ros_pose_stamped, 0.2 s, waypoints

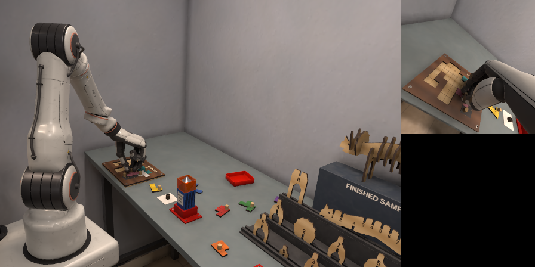R 505 275 36, -1 -3 -100, 99 -17 0, 2, tips 22 53 177, 34 77 178, 9 77 178, -14 58 88, -31 57 79. Base. Camera -255 -775 665, 70 62 -34, 67 -74 5
pose: {position: {x: 0.5049, y: 0.2745, z: 0.0358}, orientation: {x: 0.764, y: 0.645, z: -0.011, w: 0.008}}
gripper: {position: 0.0019}
thumb: {thumb_x: 0.0216, thumb_y: 0.0535, thumb_z: 0.1766}
index: {index_x: 0.0336, index_y: 0.0768, index_z: 0.1782}
middle: {middle_x: 0.0089, middle_y: 0.0765, middle_z: 0.1778}
ring: {ring_x: -0.0138, ring_y: 0.0579, ring_z: 0.0879}
little: {little_x: -0.0307, little_y: 0.0570, little_z: 0.0795}
base: {forward: 0.0000, left: 0.0000, turn_left: 0.000}

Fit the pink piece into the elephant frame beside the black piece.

pose: {position: {x: 0.5041, y: 0.2745, z: 0.0355}, orientation: {x: 0.767, y: 0.641, z: -0.010, w: 0.008}}
gripper: {position: 0.0053}
thumb: {thumb_x: 0.0216, thumb_y: 0.0521, thumb_z: 0.1769}
index: {index_x: 0.0337, index_y: 0.0780, index_z: 0.1783}
middle: {middle_x: 0.0089, middle_y: 0.0777, middle_z: 0.1779}
ring: {ring_x: -0.0139, ring_y: 0.0579, ring_z: 0.0879}
little: {little_x: -0.0304, little_y: 0.0570, little_z: 0.0794}
base: {forward: 0.0002, left: 0.0002, turn_left: 0.000}
